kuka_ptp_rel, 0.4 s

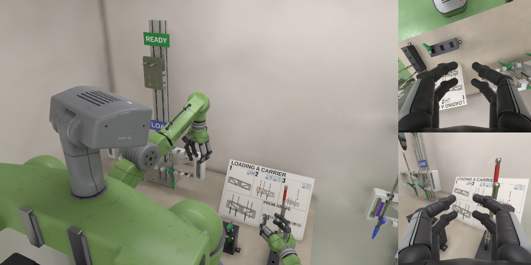R joints 40 -7 31 76 112 -85 35, 595 -317 242, 85 52 1, 52 -85 0, 30, tips 19 -23 147, 18 23 147, -18 23 146, -18 -23 147. L joints -17 68 46 1 64 -153 -27, 647 24 413, 0 0 -100, 31 95 0, 26, tips 18 21 147, 18 -21 147, -18 -21 147, -18 21 147. Torso joints 805. Base. Camera -282 -364 1056, 82 34 -46, 39 -92 2

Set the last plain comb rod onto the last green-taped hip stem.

R: PTP_REL {A1 -0.26, A2 -0.29, A3 0.14, A4 0.34, A5 -0.29, A6 0.29, A7 0.03}
R: GRIP(30.4)
L: PTP_REL {A1 0.29, A2 -0.26, A3 0.39, A4 -0.07, A5 0.20, A6 -0.09, A7 -0.17}
L: GRIP(25.9)
SET_base({forward -2.5, left -62.9, turn_left -0.28})
